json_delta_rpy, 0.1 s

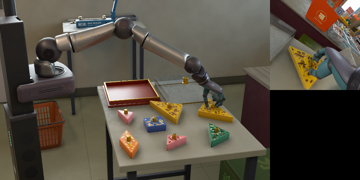R 726 -350 51, 0 0 -100, 94 -35 0, 32, tips 15 23 124, 23 71 125, 6 70 125, -10 40 66, -22 39 60. Base. Camera -332 -1574 792, 43 82 -39, 88 -47 0

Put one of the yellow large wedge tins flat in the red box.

{"arm": {"grip": 0.28, "thumb": {"thumb_x": 1.1, "thumb_y": 7.3, "thumb_z": 0.0}, "index": {"index_x": -2.0, "index_y": -3.0, "index_z": 0.0}, "middle": {"middle_x": -2.0, "middle_y": -3.2, "middle_z": -0.1}}}
